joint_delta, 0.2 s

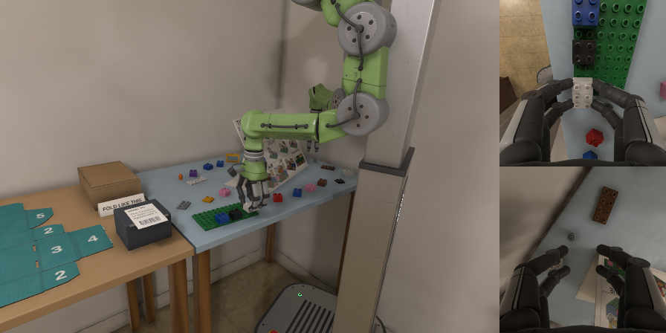R joints 51 -32 43 86 140 118 -23, 259 -415 86, 0 0 -100, -38 93 0, 41, tips 19 -29 146, 18 29 147, -18 29 147, -18 -29 147. L joints -4 -50 32 101 149 99 -49, 231 188 38, 0 0 -100, 92 -39 0, 25, tips 18 20 146, 18 -21 146, -18 -21 146, -18 20 145. Torso joints 837. Base. Camera -203 920 467, 49 -80 -34, -85 -53 3

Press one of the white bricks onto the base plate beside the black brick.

R500500500500500500500499i500500500m500500500r500500500 L506501501499500500493485t500473487i500539478m500539479r500462479 B500500500
